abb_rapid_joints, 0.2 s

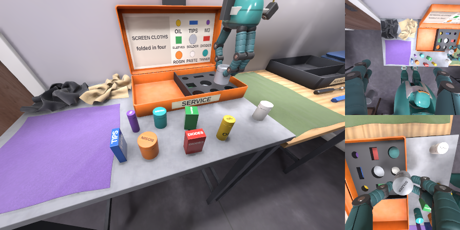R joints 96 67 -95 101 -81 71 50, 467 -247 112, 0 0 -100, -100 -2 0, 34, tips 0 -27 146, 12 25 147, -12 25 146. L joints 125 49 -75 61 -66 115 -44, 484 147 469, 0 0 -100, 0 -100 0, 126, tips 0 75 145, 12 -74 147, -12 -74 147. Torso joints 485. Base. Head -15 42. Camera 189 -22 228, 72 -19 -67, -26 -97 0
T_ROB_R: MoveAbsJ [96.4,67.3,-94.9,100.7,-80.6,71.1,49.5], vmax, fine, tool0;
T_ROB_R: g_MoveTo 34.3;
T_ROB_R: Set_thumb [0.0,-26.5,145.6];
T_ROB_R: Set_index [11.5,25.3,146.6];
T_ROB_R: Set_middle [-11.5,24.5,146.5];
T_ROB_L: MoveAbsJ [125.4,48.6,-75.3,61.1,-65.6,115.3,-44.0], vmax, fine, tool0;
T_ROB_L: g_MoveTo 126.1;
T_ROB_L: Set_thumb [0.0,75.1,145.4];
T_ROB_L: Set_index [11.5,-74.0,146.5];
T_ROB_L: Set_middle [-11.5,-74.1,146.5];
Set_torso [484.8];
Set_base [0.0,0.0,0.0];
Set_head [-15.0,42.0];

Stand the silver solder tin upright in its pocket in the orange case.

T_ROB_R: MoveAbsJ [95.7,62.9,-93.9,90.6,-79.2,72.5,43.9], vmax, fine, tool0;
T_ROB_R: g_MoveTo 19.4;
T_ROB_R: Set_thumb [0.0,-17.0,143.1];
T_ROB_R: Set_index [11.5,18.4,144.8];
T_ROB_R: Set_middle [-11.5,17.7,144.6];
